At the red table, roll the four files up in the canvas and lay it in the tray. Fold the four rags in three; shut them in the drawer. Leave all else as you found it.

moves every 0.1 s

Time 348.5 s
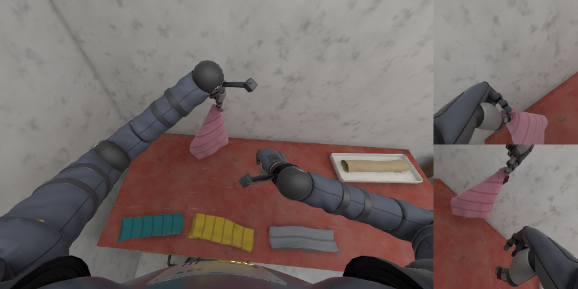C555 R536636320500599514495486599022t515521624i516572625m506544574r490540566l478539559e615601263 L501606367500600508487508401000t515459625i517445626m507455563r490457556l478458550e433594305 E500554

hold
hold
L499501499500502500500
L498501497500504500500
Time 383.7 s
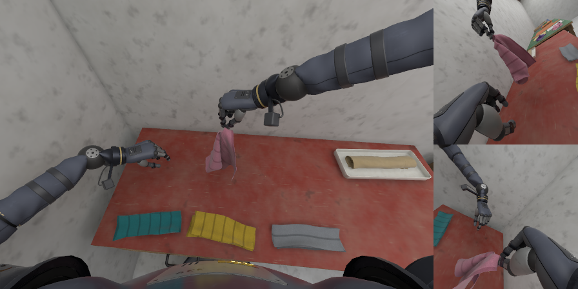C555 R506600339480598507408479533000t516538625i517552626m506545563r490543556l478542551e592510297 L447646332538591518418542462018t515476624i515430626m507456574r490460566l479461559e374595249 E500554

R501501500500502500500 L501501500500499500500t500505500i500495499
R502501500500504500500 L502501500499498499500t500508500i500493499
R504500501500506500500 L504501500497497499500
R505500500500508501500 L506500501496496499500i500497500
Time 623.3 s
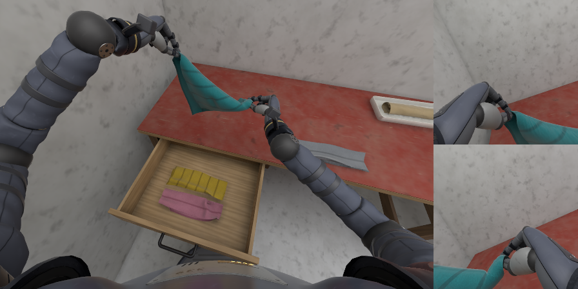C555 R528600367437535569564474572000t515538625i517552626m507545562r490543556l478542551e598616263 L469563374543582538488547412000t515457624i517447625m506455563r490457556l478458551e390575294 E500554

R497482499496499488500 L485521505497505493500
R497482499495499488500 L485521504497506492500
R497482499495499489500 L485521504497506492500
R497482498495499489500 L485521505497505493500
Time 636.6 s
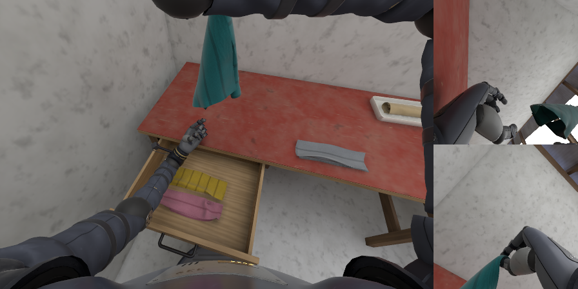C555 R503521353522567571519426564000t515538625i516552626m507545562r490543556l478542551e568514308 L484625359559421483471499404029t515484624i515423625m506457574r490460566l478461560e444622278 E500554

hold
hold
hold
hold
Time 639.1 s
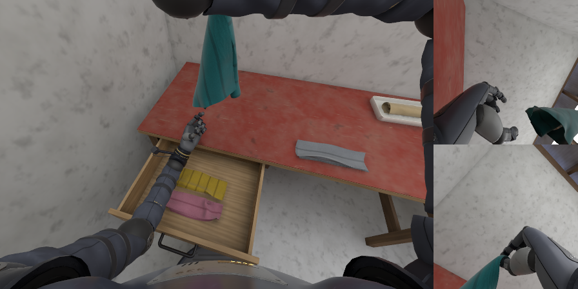C555 R503521353522567571519426564000t515538625i516552626m507545562r490543556l478542551e568514308 L484618360561421498496499400036t515488624i515419625m506457574r490460566l478461560e446628266 E500554

L502486500499486499500e505507481
L502485501499487499500e505505483
L501485500500489500500e503504487
L501485500500491500500e503503490
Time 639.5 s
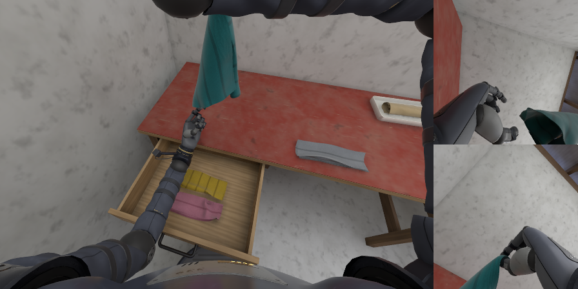C555 R503521353522567571519426564000t515538625i516552626m507545562r490543556l478542551e568514308 L485611361560420509514499401036t515488624i515419625m506457574r490460566l478461560e447630258 E500554

L501485500500493500500e504502491
L501484500500496500500e504502493
L501485500e501502495
L502485500e500501497
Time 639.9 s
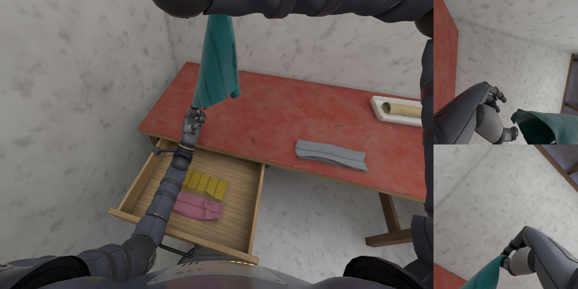C555 R503521353522567571519426564000t515538625i516552626m507545562r490543556l478542551e568514308 L485604361559420513519499402036t515488624i515419625m506457574r490460566l478461560e448631255 E500554

L501487500e499500498
L500491499e499500499
L500496499e499500499
hold
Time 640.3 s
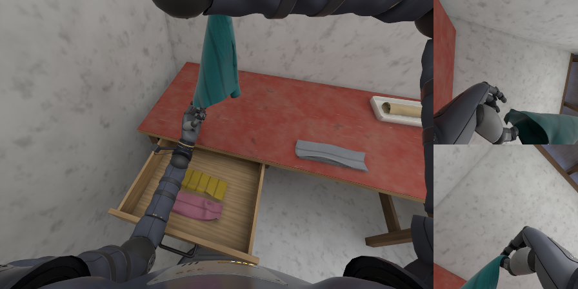C555 R503521353522567571519426564000t515538625i516552626m507545562r490543556l478542551e568514308 L486601361559420513519499402036t515488624i515419625m506457574r490460566l478461560e448631254 E500554

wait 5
L502499502t500494500i500505500
L504496503
L504495503t500494500i500505500
L504496502t500496500i500505500
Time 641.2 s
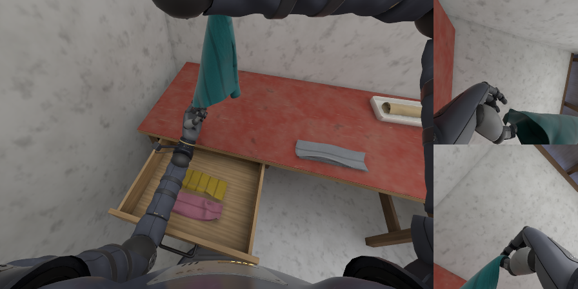C555 R503521353522567571519426564000t515538625i516552626m507545562r490543556l478542551e568514308 L487599362559420513519499402028t515483624i515423625m506457574r490460566l478461560e449631255 E500554

Lt500497500i500505500
L501500500t500497500i500505500
Lt500497500i500504500
Lt500496500i500505500
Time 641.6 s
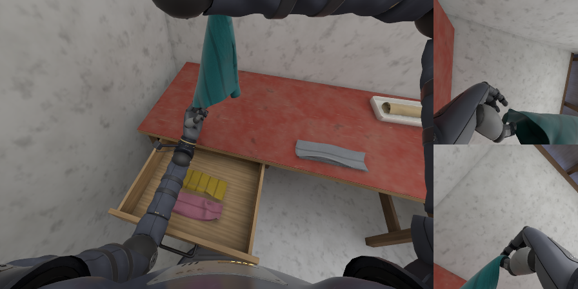C555 R503521353522567571519426564000t515538625i516552626m507545562r490543556l478542551e568514308 L487598362559420513519499402022t515480624i515429625m506457574r490460566l478461560e449631256 E500554

Lt500496500
Lt500496500i500505500
Lt500496500i500505500
Lt500496500i500505500
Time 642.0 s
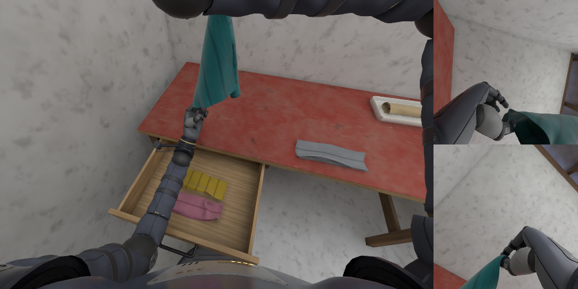C555 R503521353522567571519426564000t515538625i516552626m507545562r490543556l478542551e568514308 L487598362559420513519499402014t515475624i515434625m506457574r490460566l478461560e449631256 E500554

Lt500496500i500505500
Lt500496500i500505500
Lt499496500i500505500
Lt500496500i501505500
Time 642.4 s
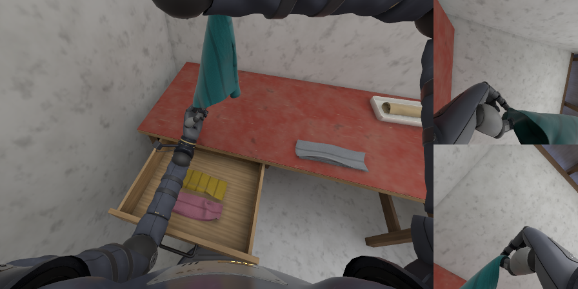C555 R503521353522567571519426564000t515538625i516552626m507545562r490543556l478542551e568514308 L487598362559420513519499402007t515470624i516440626m506457574r490460566l478461560e449631256 E500554

Lt500496500i501505500
Lt500496500i501505500
Lt500496500i500505500
Lt500496500i501505499
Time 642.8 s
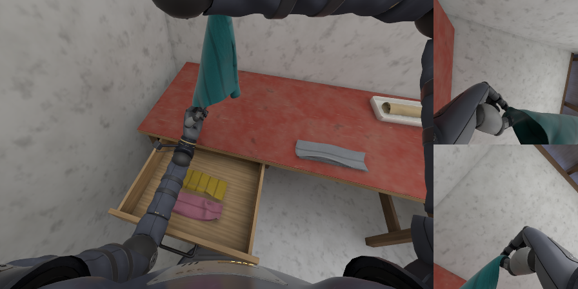C555 R503521353522567571519426564000t515538625i516552626m507545562r490543556l478542551e568514308 L487598362559420513519499402000t515466624i517446626m506457574r490460566l478461560e449631256 E500554

Lt500496500i501506499
Lt500495500i501505499
hold
Lt499494500
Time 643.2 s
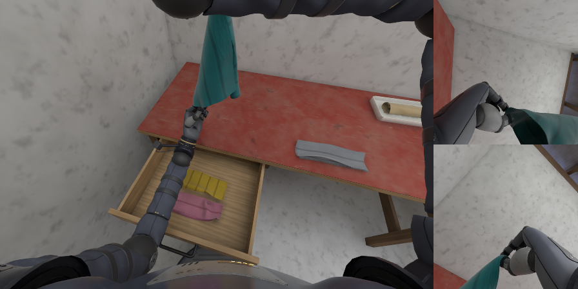C555 R503521353522567571519426564000t515538625i516552626m507545562r490543556l478542551e568514308 L487598362559420513519499402000t515464625i517449626m506457574r490460566l478461560e449631256 E500554

Lt500496499i500502499
Lt501486495i502512495m500500499r500500499l501500499
Lt502476490i504522490m500500497r500500497l501500497
Lt503468487i505527486
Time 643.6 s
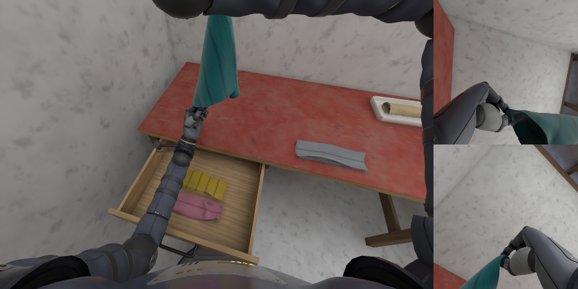C555 R503521353522567571519426564000t515538625i516552626m507545562r490543556l478542551e568514308 L487598362559420513519499402000t516464625i517451625m506457573r490460565l479461559e449631256 E500554

Lm500500497r500500497
Lm500500497r500500497l500500498
R501502500 L498500500500500501500m500500497l501500498
R502504500500499501500e504496497 L496500501500500503500m500500497r500500497l501499498e490501502
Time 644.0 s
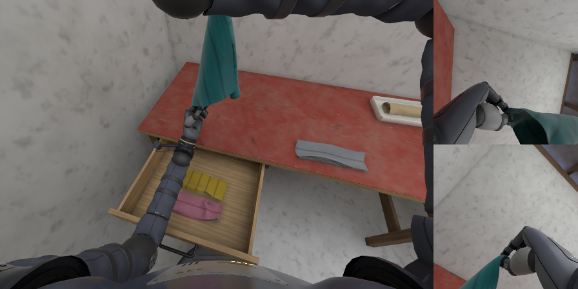C555 R503522353522567571519426564000t515538625i516552626m507545562r490543556l478542551e569514308 L487598362560421513519499402000t515462625i517449625m506457569r490460561l479460556e449631256 E500554

R504507500499499502500e508497497 L494499502500501505500m500500497r500500497l500499498
R506508500499499502500 L492497502500502507500m500500497l500500498
R508512501498498502500 L488497502500502510500m500500497r500499497l500500498e479499502
R509514501498498503500 L485496503500503513500l500499498e476499503
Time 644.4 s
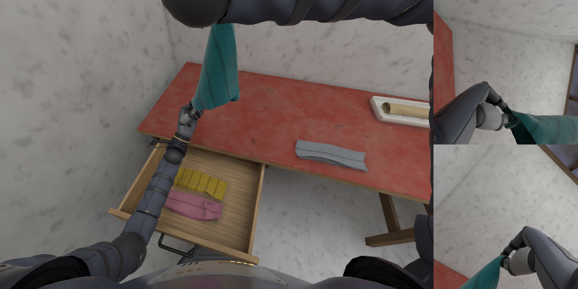C555 R506525354518569570520427566000t515538625i516552626m507545562r490543556l478542551e573515307 L484597363568428511517501401000t515462625i517449625m506457565r490460558l479460553e441631257 E500554

R511515501498497504500 L484495504500503515500m500499498l500499498e470497505
R512517501497497504500 L482494505501503516500r499499499e466494507
R512518501497497504500 L482494504501504516500m500499499l500499499e464491509
R512518501498497504500 L482494504500504516500m500499499r499499499e464489509
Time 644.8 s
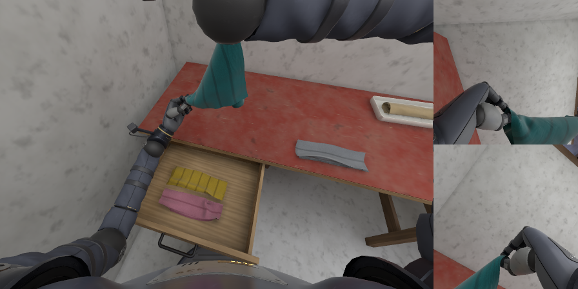C555 R510532354511572568521431569000t515538625i516552626m507545562r490543556l478542551e580520308 L477595365584445507511505401000t515462625i517449625m506456563r490458557l478459551e427628260 E500554

R513517501498497504500 L483493504500503516500r500498499
R513518501497497504500 L484493505501503517500
R512518500498497505500 L486492505502502517500
R512519500498497505500 L488491504502501517500
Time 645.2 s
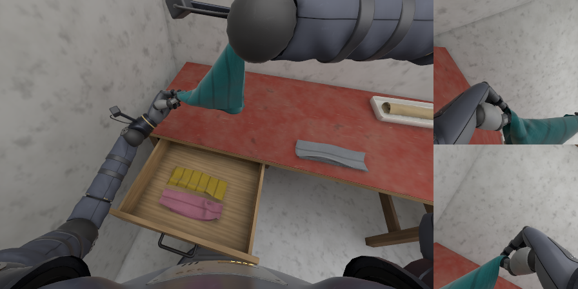C555 R515540354503575566523435572000t515538625i516552626m507545562r490543556l478542551e589527307 L470593367595468503505508400000t515462626i517449625m506455562r490457556l478458551e410621264 E500554

R512519500498497505500 L491490504503501516500
R513519500498498506500 L492489504503501516500
R513520500498498507500e521516492 L494489504503500517500
R512520500499497507500e522515490 L496488503504499517500
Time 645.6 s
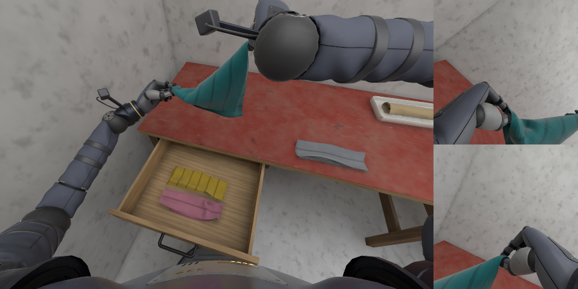C555 R521548354493576564526439575000t515538625i516552626m507545562r490543556l478542551e598534304 L467589368600493501502514401000t515462626i517449625m506455562r490457556l478458551e397610269 E500554

R512520500499497507500e521516489 L498488503505499516500
R512520500499497507500 L498488503505499516500
R512521500498497507500 L498488504505499516500
R512520500498497507500 L499488504505499516500
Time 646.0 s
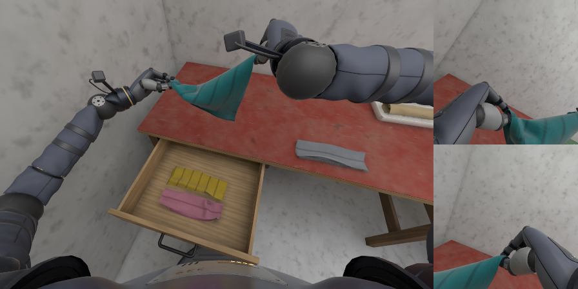C555 R525556354482576562528443578000t515538625i516552626m507545562r490543556l478542551e607542299 L466584370598517503499521402000t515462626i517449625m506455562r490457556l478458551e387598274 E500554

R512520500499497507500 L499488503505499516500
R513520500499498507500 L499488503505499516500
R512521499499498507500 L499488503505499516500e487468509
R511520500499497507500 L500488502505498516500
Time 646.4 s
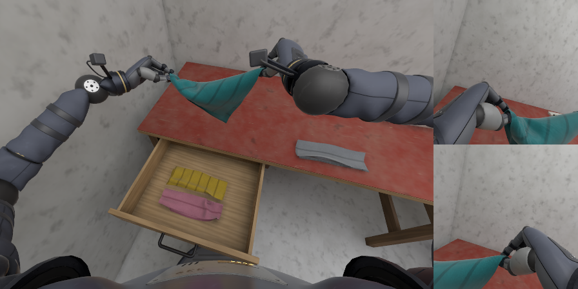C555 R530565354472575560531448580000t515538625i516552626m507545562r490543556l478542551e616549292 L465579372591540506495528404000t515462626i517449625m506455562r490457556l478458551e381586278 E500554

R511520500499497507500 L500488502504497516500
R510520499499498508500e514511482 L502489501504497516500
R508520499499498508500e512507484 L504489500505496516500
R507519500499498508500e510509485 L507490500505495515500
